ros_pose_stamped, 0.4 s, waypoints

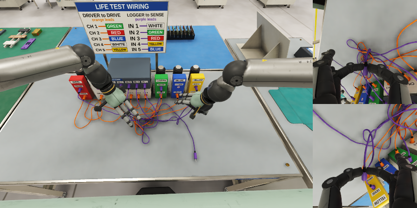R 523 -192 127, 35 14 -93, 50 81 31, 5, tips 0 -13 129, 23 78 145, 0 9 131, -23 84 143. L 501 124 130, -15 -35 -93, 78 53 -33, 6, tips 0 14 129, 23 -78 145, 0 -9 131, -23 -84 143. Base. Head -2 53. Camera 130 -3 694, 60 -2 -80, -3 -100 0
right_pose: {position: {x: 0.5231, y: -0.1924, z: 0.1269}, orientation: {x: 0.286, y: 0.938, z: 0.119, w: 0.153}}
right_gripper: {position: 0.0051}
right_thumb: {thumb_x: 0.0000, thumb_y: -0.0135, thumb_z: 0.1289}
right_index: {index_x: 0.0230, index_y: 0.0781, index_z: 0.1451}
right_middle: {middle_x: 0.0000, middle_y: 0.0093, middle_z: 0.1307}
right_ring: {ring_x: -0.0230, ring_y: 0.0836, ring_z: 0.1433}
left_pose: {position: {x: 0.5011, y: 0.1240, z: 0.1300}, orientation: {x: 0.443, y: 0.876, z: -0.193, w: 0.010}}
left_gripper: {position: 0.0057}
left_thumb: {thumb_x: 0.0000, thumb_y: 0.0143, thumb_z: 0.1289}
left_index: {index_x: 0.0230, index_y: -0.0781, index_z: 0.1451}
left_middle: {middle_x: 0.0000, middle_y: -0.0091, middle_z: 0.1305}
left_ring: {ring_x: -0.0230, ring_y: -0.0841, ring_z: 0.1431}
base: {forward: 0.0000, left: 0.0000, turn_left: 0.000}
head: {pan: -0.033, tilt: 0.927}

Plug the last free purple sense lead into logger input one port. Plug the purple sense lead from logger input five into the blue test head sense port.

right_pose: {position: {x: 0.5544, y: -0.1534, z: 0.1169}, orientation: {x: 0.081, y: 0.971, z: 0.185, w: 0.130}}
right_gripper: {position: 0.0000}
right_thumb: {thumb_x: 0.0000, thumb_y: 0.0016, thumb_z: 0.1189}
right_index: {index_x: 0.0230, index_y: 0.0771, index_z: 0.1451}
right_middle: {middle_x: 0.0000, middle_y: -0.0128, middle_z: 0.1147}
right_ring: {ring_x: -0.0230, ring_y: 0.0886, ring_z: 0.1398}
left_pose: {position: {x: 0.5431, y: 0.1826, z: 0.1400}, orientation: {x: 0.206, y: 0.954, z: -0.212, w: 0.047}}
left_gripper: {position: 0.0000}
left_thumb: {thumb_x: 0.0000, thumb_y: -0.0020, thumb_z: 0.1177}
left_index: {index_x: 0.0230, index_y: -0.0785, index_z: 0.1445}
left_middle: {middle_x: 0.0000, middle_y: 0.0148, middle_z: 0.1125}
left_ring: {ring_x: -0.0230, ring_y: -0.0893, ring_z: 0.1395}
base: {forward: 0.0000, left: -0.0003, turn_left: 0.000}
